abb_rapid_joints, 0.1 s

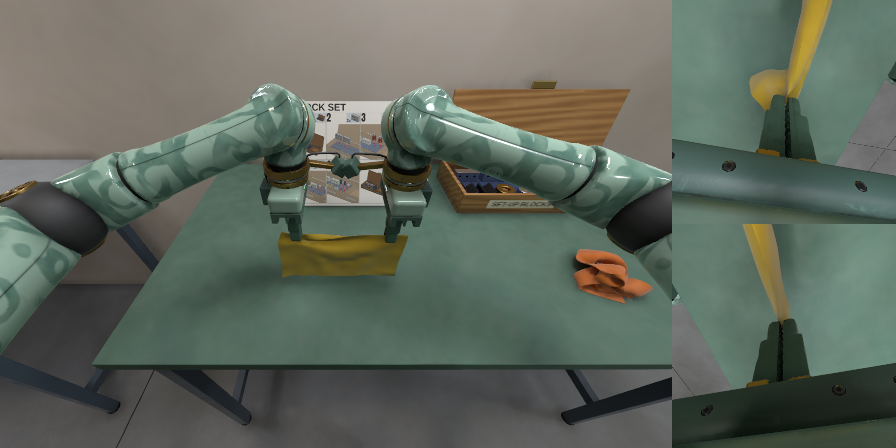R joints 94 28 -77 99 132 -125 24, 488 -104 1013, 1 1 -100, 100 0 1, 2. L joints 91 21 -73 93 133 -134 30, 494 76 1012, -1 1 -100, -100 1 1, 2. Torso joints 301. Base. Head 0 43. Camera 164 0 1342, 73 0 -68, 0 -100 0
T_ROB_R: MoveAbsJ [94.5,27.9,-77.2,98.8,131.8,-125.3,24.3], vmax, fine, tool0;
T_ROB_R: g_MoveTo 2.0;
T_ROB_L: MoveAbsJ [91.3,20.9,-73.0,93.1,133.5,-133.6,29.5], vmax, fine, tool0;
T_ROB_L: g_MoveTo 2.0;
Set_torso [301.4];
Set_base [0.0,0.0,0.0];
Set_head [-0.1,43.0];

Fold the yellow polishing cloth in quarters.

T_ROB_R: MoveAbsJ [95.9,27.6,-77.2,97.5,133.2,-126.0,23.9], vmax, fine, tool0;
T_ROB_R: g_MoveTo 1.5;
T_ROB_L: MoveAbsJ [92.9,20.5,-73.2,91.6,134.8,-134.0,29.1], vmax, fine, tool0;
T_ROB_L: g_MoveTo 1.0;
Set_head [0.0,43.0];
